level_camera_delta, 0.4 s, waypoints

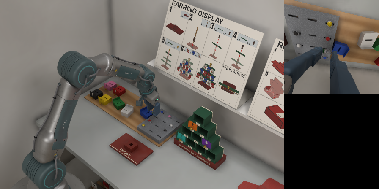R 43 1197 1404, 16 96 25, -66 -9 75, 27. Base. Camera 1277, 0 62 78, 100 0 0

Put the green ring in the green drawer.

R451494532493563507496 B500500500
